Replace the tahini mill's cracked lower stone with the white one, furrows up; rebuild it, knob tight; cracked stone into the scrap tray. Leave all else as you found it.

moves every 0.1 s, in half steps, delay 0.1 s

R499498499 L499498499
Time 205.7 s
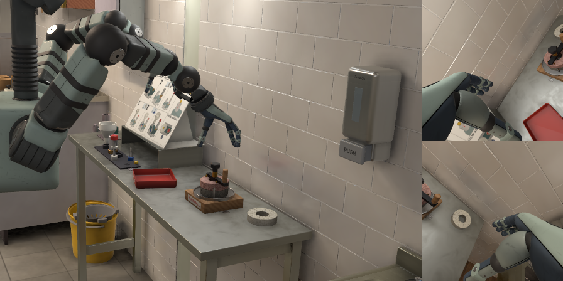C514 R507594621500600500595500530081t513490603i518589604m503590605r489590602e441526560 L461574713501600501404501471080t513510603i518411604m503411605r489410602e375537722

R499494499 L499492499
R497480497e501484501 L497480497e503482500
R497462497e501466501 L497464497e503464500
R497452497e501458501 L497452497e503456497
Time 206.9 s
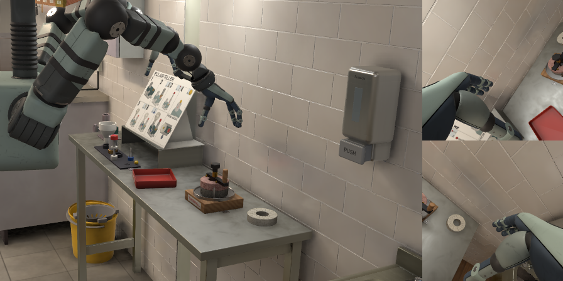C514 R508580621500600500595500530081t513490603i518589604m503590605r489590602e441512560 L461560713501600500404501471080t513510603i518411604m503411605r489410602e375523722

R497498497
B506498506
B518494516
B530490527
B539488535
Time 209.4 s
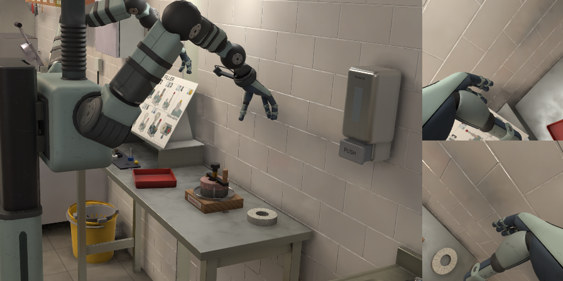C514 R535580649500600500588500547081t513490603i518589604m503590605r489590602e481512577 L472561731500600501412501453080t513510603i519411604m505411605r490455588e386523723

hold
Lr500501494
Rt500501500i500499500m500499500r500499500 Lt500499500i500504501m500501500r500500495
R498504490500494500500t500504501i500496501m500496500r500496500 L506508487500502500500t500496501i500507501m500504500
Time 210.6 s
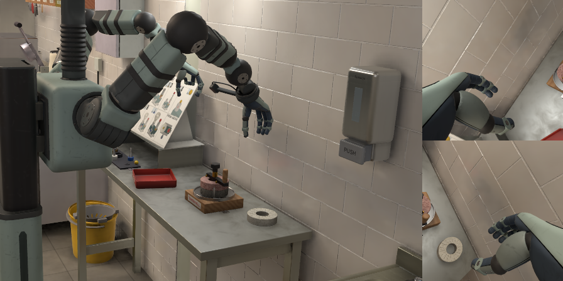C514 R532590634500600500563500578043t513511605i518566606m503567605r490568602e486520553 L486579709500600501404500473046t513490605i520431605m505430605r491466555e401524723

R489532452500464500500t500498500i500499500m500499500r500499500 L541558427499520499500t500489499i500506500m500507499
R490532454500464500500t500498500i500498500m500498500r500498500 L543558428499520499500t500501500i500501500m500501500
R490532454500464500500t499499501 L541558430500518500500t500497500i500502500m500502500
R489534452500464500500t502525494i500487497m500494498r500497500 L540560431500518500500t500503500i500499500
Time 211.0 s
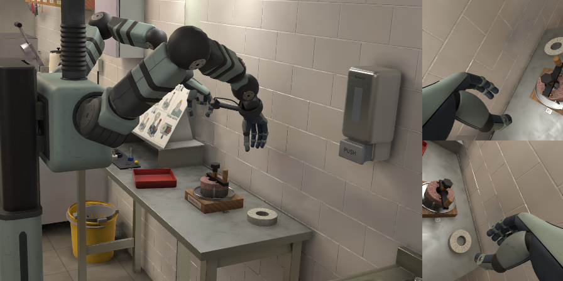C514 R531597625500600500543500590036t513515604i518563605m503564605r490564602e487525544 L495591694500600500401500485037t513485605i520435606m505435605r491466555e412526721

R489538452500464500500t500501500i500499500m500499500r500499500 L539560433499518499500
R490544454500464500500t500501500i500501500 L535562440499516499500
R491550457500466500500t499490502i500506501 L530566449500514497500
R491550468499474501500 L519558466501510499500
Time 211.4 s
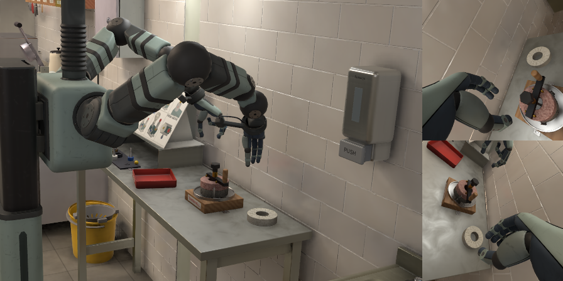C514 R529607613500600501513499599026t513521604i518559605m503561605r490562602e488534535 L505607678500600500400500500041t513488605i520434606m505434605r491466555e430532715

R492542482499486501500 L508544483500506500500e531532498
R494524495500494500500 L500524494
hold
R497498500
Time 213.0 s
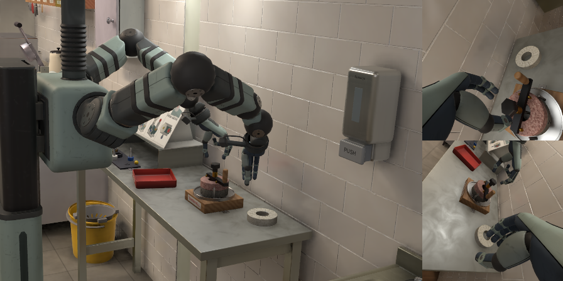C514 R528615609500600500503500600030t512518604i518561605m503561605r490562602e490536535 L508620675500600500400500504041t513488605i520434606m505434605r491466555e436538715

L499528501
L499522501
L497512500
L497504500
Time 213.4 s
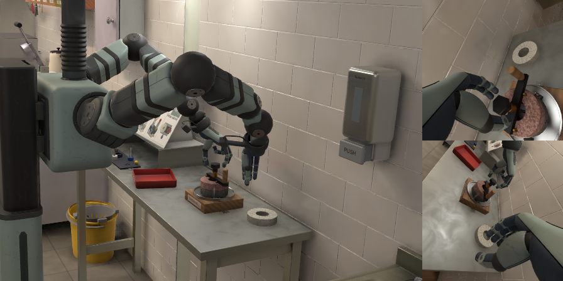C514 R528615609500600500503500600030t512518604i518561605m503561605r490562602e490536535 L509625675500600500400500504041t513488605i520434606m505434605r491466555e438541715

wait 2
Lt500498500i500502500m500502500
Lt500495500i500505500m500505500
Li500505500
Lt500495500i500505500m500505500
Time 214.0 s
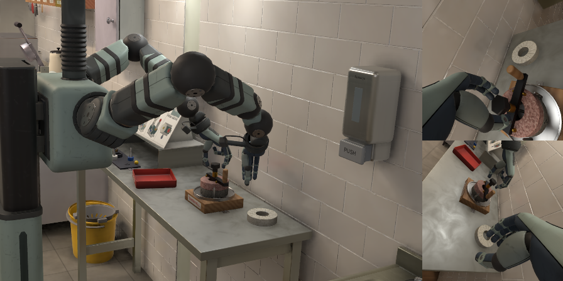C514 R528615609500600500503500600030t512518604i518561605m503561605r490562602e490536535 L509625675500600500400500504034t513484605i520438606m505438605r491466555e438541715

Lt500495500i500506500m500505500
Li500506500m500505500
Lt500496500i500506500m500505500
Lt500499500i500502500m500501500
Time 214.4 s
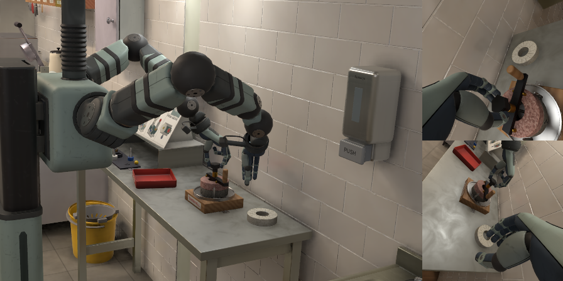C514 R528615609500600500503500600030t512518604i518561605m503561605r490562602e490536535 L509625675500600500400500504026t513481605i520443606m505442606r491466555e438541715

Lt501483495i499509497m500507497r500500499
Lt503467487i498516494m499514493r500500498
L497498500499496499500t505458478i497522491m499520490r500500497
L497498500499484499500t505460479
L497498500501470499500t506460478i497523490m500521490r500500498
R497498500 L499498501503452500500i497523491r500500498
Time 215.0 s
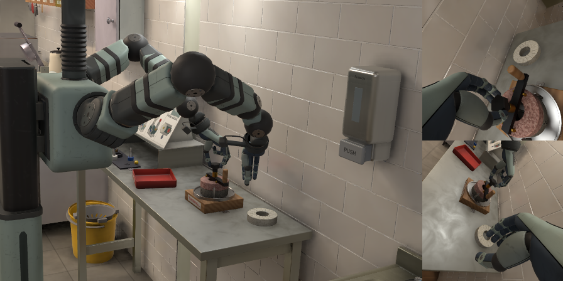C514 R528615610500600500503500600030t512518604i518561605m503561605r490562602e490536535 L508625675500600500400500495021t512478604i520444605m504444605r491466552e440540712

L499498499500440500500t506464482i496521492m499519492r500500498
L498498496500430500500t507461479i493522491m496521490r500500498
L499498499501422501500t511461478i493520491m496522489r500499498e548506419
L499498501501418501500t515462479r500499498e543502407
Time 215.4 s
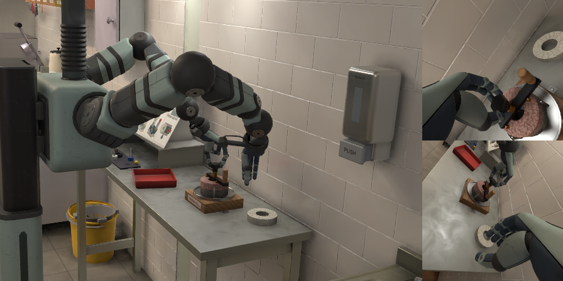C514 R528615609500600500503500600030t512518604i518561605m503561605r490562602e490536535 L508625675500600500413500450017t505476603i526449604m508444605r491466550e449539697

Re503506500 L497496497500418500500t517462479i490517492r500499498e532490386
L496496499501418499500t521463479r500499498e523488378
L494496500503422500500t523463479i494518492e518506396
L494496500500452500500
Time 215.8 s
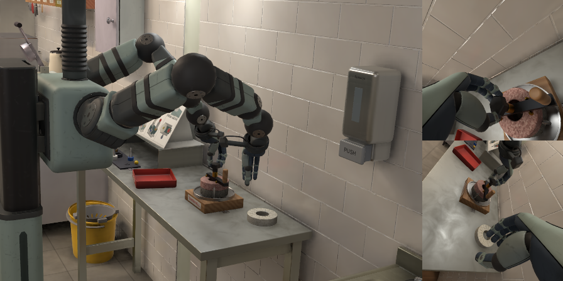C514 R528615609500600501503499600030t512518604i518561605m503561605r490562602e490537534 L509625675500600501457501410016t503475602i523447605m505445605r491465548e454538674

L500496500499484499500t519461478i493522490r500499499
Li490524488m499519490
L504496498500500500500t517461477m499518490
hold
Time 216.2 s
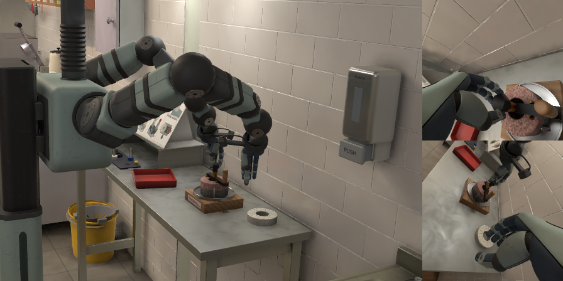C514 R528615610500600500503500600030t512518604i518561605m503561605r490562602e490537534 L507625676500600501471501404018t510476604i524445605m507447605r491464547e455539672

hold
L510496498t511468485i495520492m496514492
L510496501t503488497i498508498m499504498
Lt497500500i501500500m501499500
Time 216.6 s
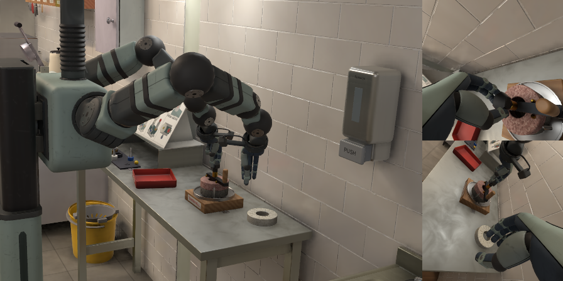C514 R528615610500600500503500600030t512518604i518561605m503561605r490562602e490537534 L507625676499600501472501404019t515477604i521443605m506448605r491464547e455539672

Lt498500500m503498500
Lt499500499i501499500m503498500
Lm501499500
Lt502500499i501496500m501498500
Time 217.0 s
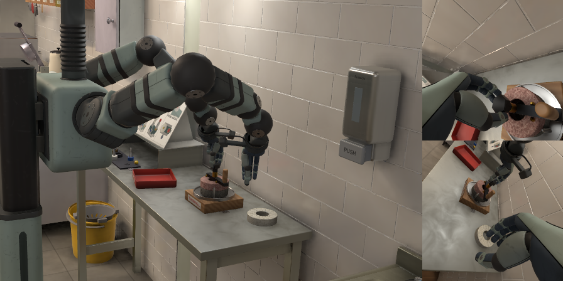C514 R528615610500600500503500600030t512518604i518561605m503561605r490562602e490537534 L508625676500600501472501404025t510481604i522443606m508444605r491464547e455539672

Lt503504500i500494500m500494500r500501502
L503500503t504507500i499491500m500489499r500501504
L502500507t504508500i498492500m498488499r500500505
L499500513t503507501i498496500m497494500r500501505
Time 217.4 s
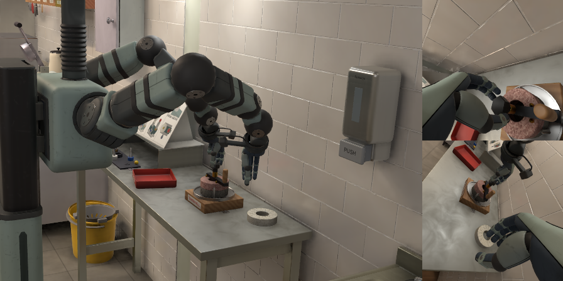C514 R528615609500600501503500600030t512518604i518561605m503561605r490562602e490537534 L509625676500600501471501404037t512486604i522436606m508436605r491465549e455539672

L501500514t501503501m498499501r500501504
L512500511500502500500t499499501m499502501r500501504
L522498509500506500500t499496500r500501503
L524498516500506500500t499493500
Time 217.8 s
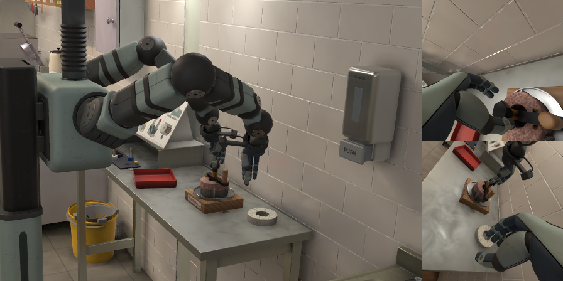C514 R528615609500600500503500600030t512518604i518561605m503561605r490562602e490537534 L511625678500600501470501405047t513493605i520433606m506433605r491466554e456540673

L517500523500506500500t499493500
L503498530500506500500t499492500
L490498532499506499500t498491499
L479498527500506500500t496491499
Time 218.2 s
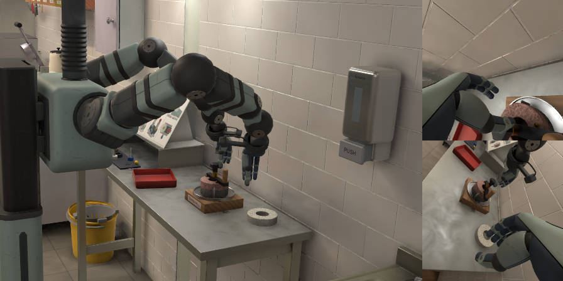C514 R528615609500600501503499600030t512518604i518561605m503561605r490562602e490537534 L515625682500600500465500406044t518490605i520433606m506434606r491466556e455539676

L468500517500506500500t492494499
L467500500500508500500t491499500
L469498486500508500500t493503500
L479498476500506500500t495506500
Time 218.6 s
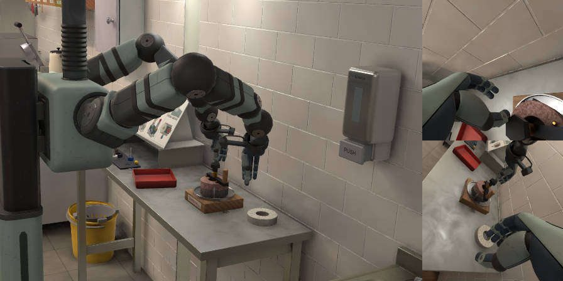C514 R528615610500600500503500600030t512518604i518561605m503561605r490562602e490537534 L510625685500600501461501408033t512479604i520433606m506434606r491466556e452536680

L490500469500506500500t497508501
L502500467500508500500t500510501
L513500471499508499500t503510501
L523500477499506499500t507509501
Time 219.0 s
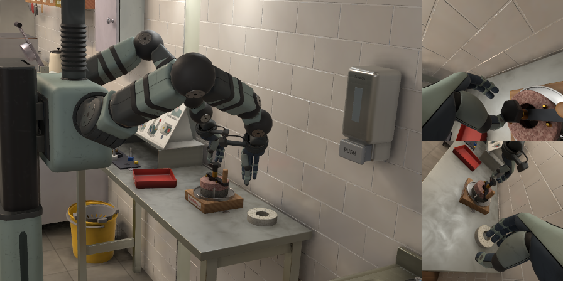C514 R528615610500600500503500600030t512518604i518561605m503561605r490562602e490537534 L509625680500600501457501410038t503485603i520433606m506434606r491466556e453536677

L529500491500506500500t510505501
L529498507500506500500t512500501
L522498520499504499500t510495501
L509498529499504499500t507493500
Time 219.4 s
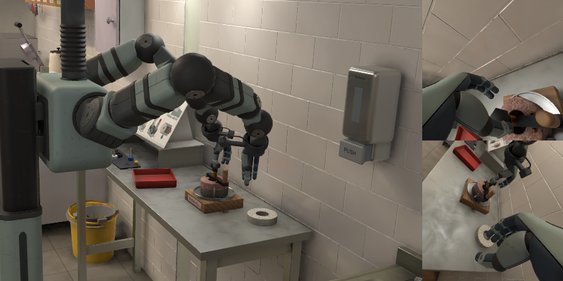C514 R528615609500600501503499600030t512518604i518561605m503561605r490562602e490537534 L514625678500600501453501412050t511496604i520433606m506434606r491466556e454538676

L496498531500506500500t503491500
L484498526500506500500t499490500
L474498520501506499500t495491500
L466498508500508500500t493494500
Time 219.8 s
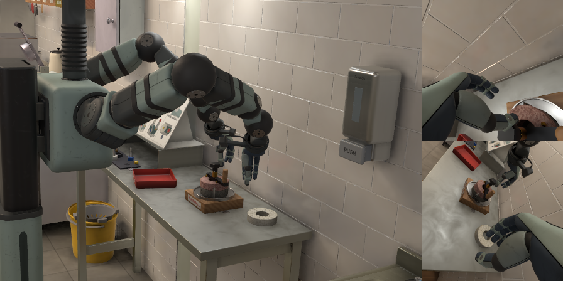C514 R528615609500600500503500600030t512518604i518561605m503561605r490562602e490537534 L515625683500600500450500413044t523490604i520433606m506434606r491466556e453537680

L466500493500508500500t490499500
L472502480500508500500t488505501
L481502470499508501500t489510501
L495502463499508501500t493513501
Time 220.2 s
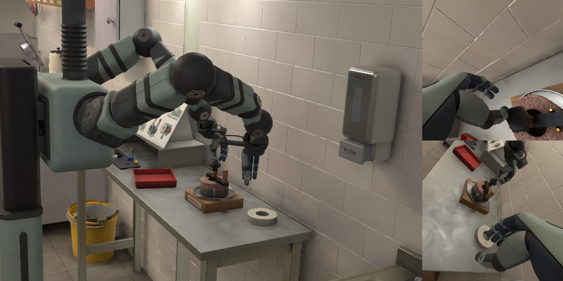C514 R528615610500600500503500600030t512518604i518561605m503561605r490562602e490537534 L509624683501600501446501416030t512476603i520433606m506434606r491466556e450533682

L509500465500506500500t498514501
L521500473499506499500t503513501
L529500486499506499500t508508501
L530498503500506500500t511502501
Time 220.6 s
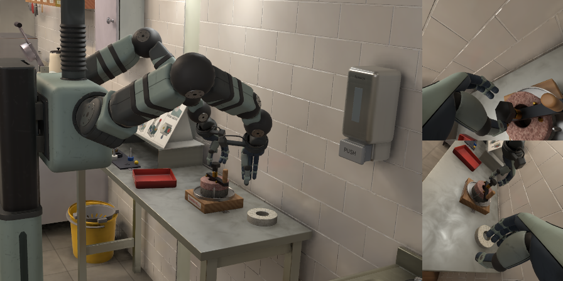C514 R528615609500600501503499600030t512518604i518561605m503561605r490562602e490537534 L512624677500600500442500419047t503494603i520433606m506434606r491466556e452535679

L524498516500506500500t511497501
L513500525499506499500t508492501
L502500531500506497500t504490501
L489498530501506499500t500488500
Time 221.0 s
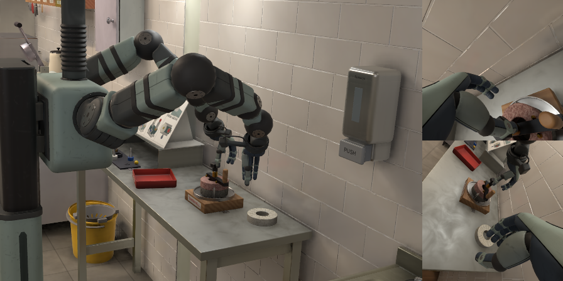C514 R528615609500600501503499600030t512518604i518561605m503561605r490562602e490537534 L517625680500600500438500422052t518498604i520433606m506434606r491466556e452535681

L479498527t495488500
L480500517500504500500t490490500
Lt488496500
Lt489500500
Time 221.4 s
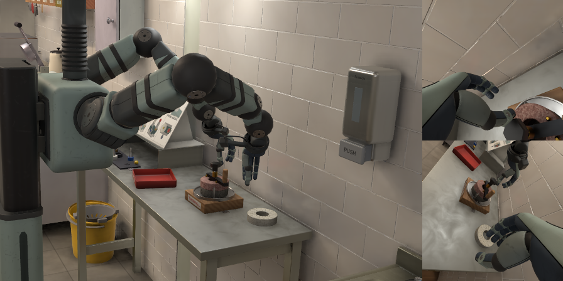C514 R528615610500600500503500600030t512518604i518561605m503561605r490562602e490537534 L515624684501600500436501423035t519482604i520433606m506434606r491466556e450534684

Lt491503500
L496500499t493505500
L493500499t496507500
L483500498500502500500t498508500
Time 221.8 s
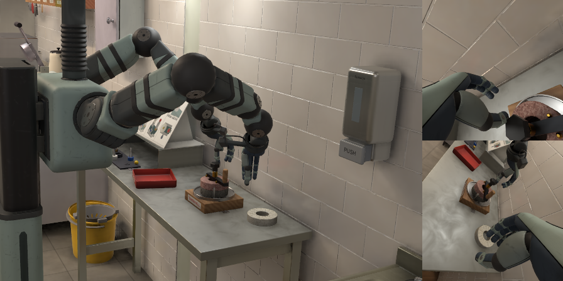C514 R528615610500600501503499600030t512518604i518561605m503561605r490562602e490537534 L514624684501600500436501423034t511481604i520433606m506434606r491466556e450534684

L474498493500504500500t499509500
L475498483500506500500t500509500
L481498473500508500500t502509501
L494498468500506500500t504508501
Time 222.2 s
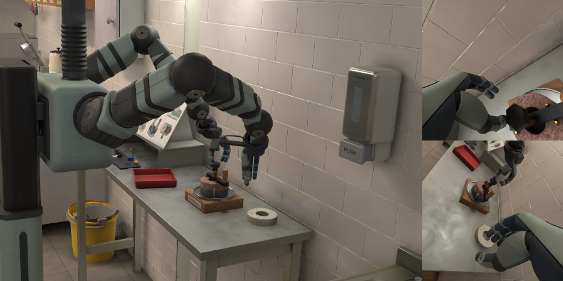C514 R528615610500600500503500600030t512518604i518561605m503561605r490562602e490537534 L510624682500600500433500426039t507486604i520433606m506434606r491466556e449531685

L507498468499506499500t505506501
L519498476499506499500t507504501
L525498487500506500500t507500500
L527498500500506500500t507497500
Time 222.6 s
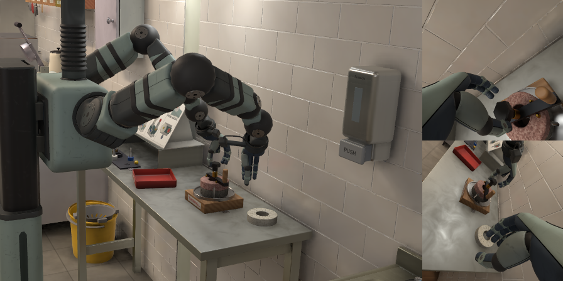C514 R528615609500600501503499600030t512518604i518561605m503561605r490562602e490537534 L512624677500600500430500429049t510495604i520433606m506434606r491466556e450532681

L525498511499506499500t505494500
L517498523500504497500t503492500
L507498531501504499500t501490500
L493498532500506500500t498490500
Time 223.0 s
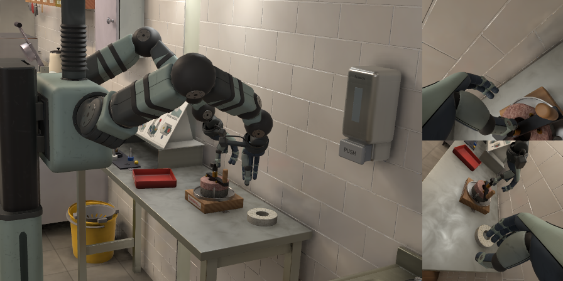C514 R528615609500600501503499600030t512518604i518561605m503561605r490562602e490537534 L517624679501600500427500432048t518494604i520433606m506434606r491466556e450534683

L480500528500506500500t495491500
L470500519500506500500t491495500
L463500505500506500500t490500500
L467500489501508501500t490505500
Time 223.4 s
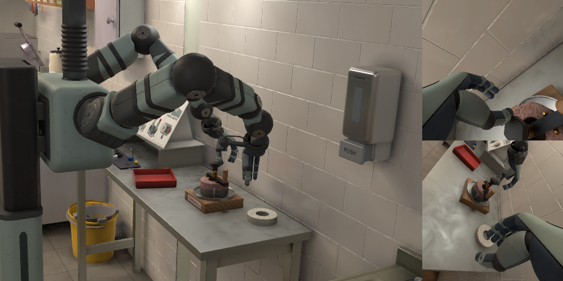C514 R529615610500600500503500600030t512518604i518561605m503561605r490562602e490537534 L515624683501600500424500435034t519480604i520433606m506434606r491466556e448532687

L473500476501508501500t493509501
L485500468500508500500t496511501
L498500466t500512501
L511500470499506499500t505511501
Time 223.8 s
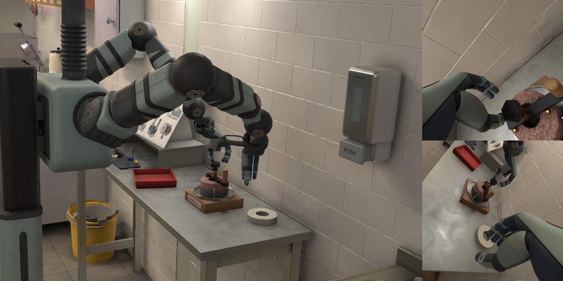C514 R528615610500600500503500600030t512518604i518561605m503561605r490562602e490537534 L510624680500600501421501439037t504483603i520433606m506434606r491466556e447530686

L523500477499506499500t509507501
L529500491500506500500t511501501
L529500507500506500500t511496501
L520498520500506500500t508492501
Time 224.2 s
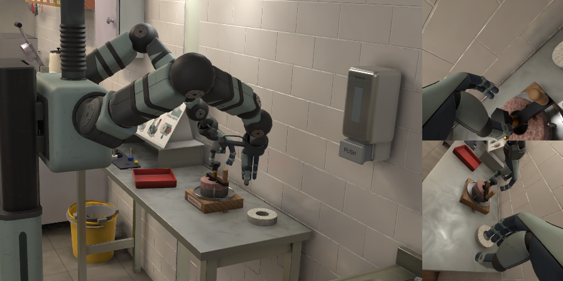C514 R528615609500600501503499600030t512518604i518561605m503561605r490562602e490537534 L515624676500600501418500443052t511498604i520433606m506434606r491466556e449532684

L510498528499506499500t504489500
L496498531500506500500t500488500
L483500531500504500500t496489500
L473500524501506499500t493493500
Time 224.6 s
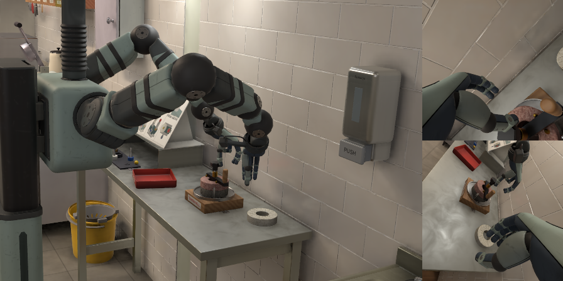C514 R528615609500600501503500600030t512518604i518561605m503561605r490562602e490537534 L518624680500600500416500446041t522487604i520433606m506434606r491466556e447531689

L469498507501508499500t492498500
L468498493500506500500t493501500e491494513
L472500480499506501500t492506500
L479504473500506503500t493512501
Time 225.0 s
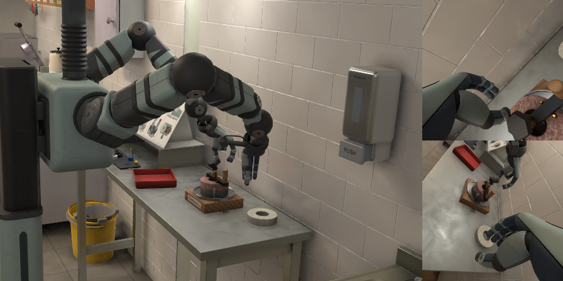C514 R528615610500600500503500600030t512518604i518561605m503561605r490562602e490537534 L513623682501600500414501450027t516474603i520433606m506434606r491466556e445529692

L483504468501506501500t494519502
L484500475t499510501
L481498485499502499500t502503500
Lt503499500
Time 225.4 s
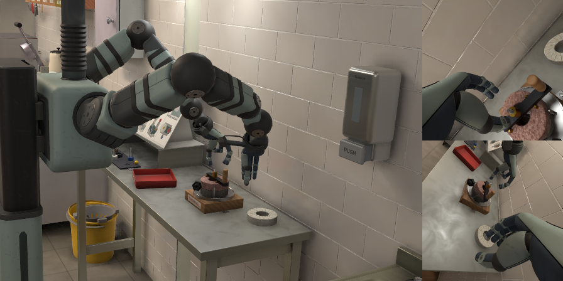C514 R528615609500600501503499600030t512518604i518561605m503561605r490562602e490537534 L509624676501600501412501453043t510489604i520433606m506434606r491466556e445528689

L494498500500500500500
L497500500
hold
hold
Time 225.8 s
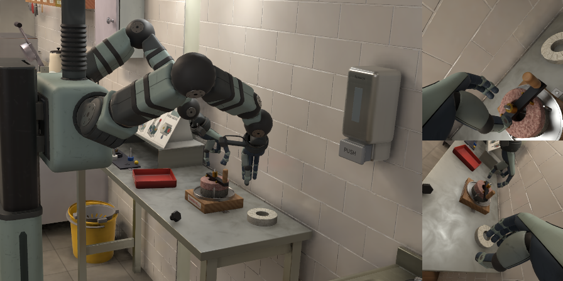C514 R528615610500600500503500600030t512518604i518561605m503561605r490562602e490537534 L509624675500600500412501453042t512488604i520433606m506434606r491466556e445528689

hold
hold
hold
hold
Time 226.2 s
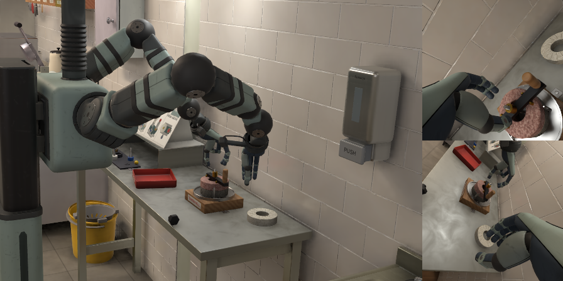C514 R528615610500600500503500600030t512518604i518561605m503561605r490562602e490537534 L509624675500600500412501453042t512488604i520433606m506434606r491466556e445528689

hold
hold
L497498500500496500500t500497500i500503500m500503500
L497498500500490500500t500495500i500505500m500505500
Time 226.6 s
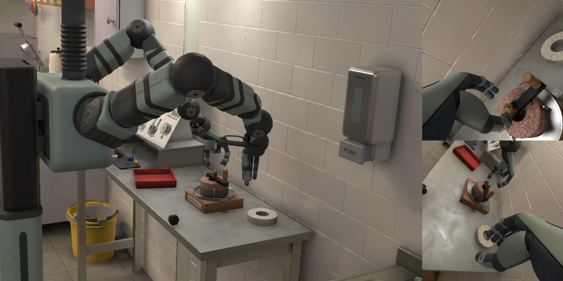C514 R528615610500600500503500600030t512518604i518561605m503561605r490562602e490537534 L509624675500600500412500452041t512487604i520434606m506434606r491466556e445528689

L497498500500486500500i500505500m500506500
Lt500496500i500506500m500506500
Lt500496500i500506500m500506500
Lt500496500i500506500m500506500
